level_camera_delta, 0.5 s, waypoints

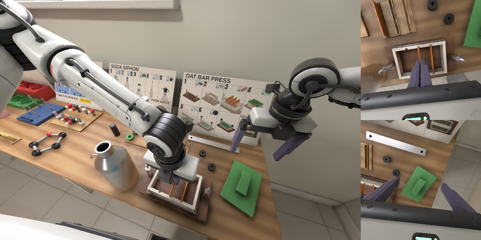R 250 356 222, 0 100 0, 98 0 -21, 128. L -17 423 158, 3 100 8, 94 0 -35, 2. Base. Head 12 43. Camera 503, 0 68 73, 100 0 0

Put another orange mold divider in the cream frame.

R499499500 L500512500494500502498 B499500500
